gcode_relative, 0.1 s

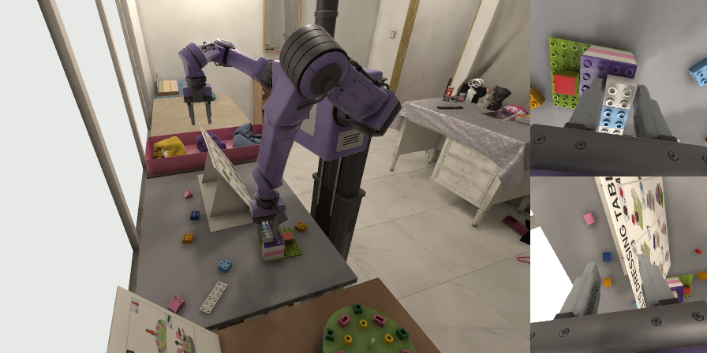R 380 -241 343, 0 0 -100, -97 26 0, 47. L 325 157 90, 0 1 -100, 97 -26 0, 39. Base. Camera 615 673 667, -41 -75 -53, -88 48 0

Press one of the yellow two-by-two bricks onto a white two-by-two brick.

T2 G91 G1 X0.1 Y0.0 Z8.0 A0.0 B0.0 C0.0 S45.4
